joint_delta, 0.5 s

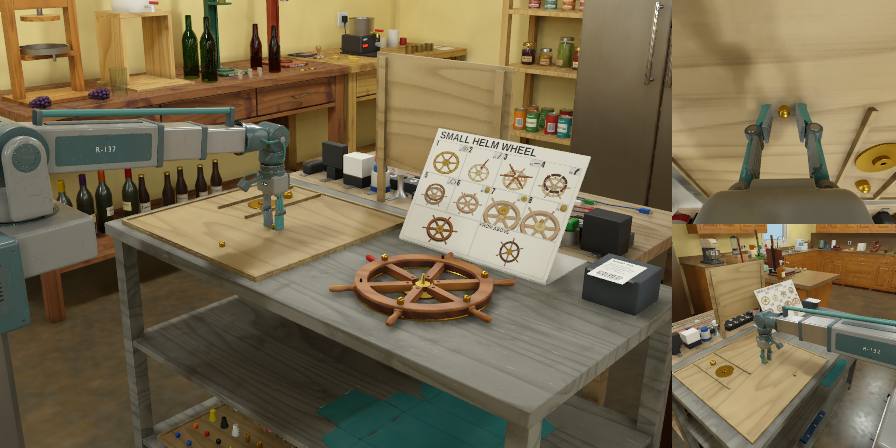R joints 2 83 98 98 0 -83 -3, 701 -27 28, 0 0 -100, -1 100 0, 31. Torso joints 606. Camera -558 -1486 703, 67 66 -33, 70 -72 0

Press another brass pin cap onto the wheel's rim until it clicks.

R500498500500500502500476
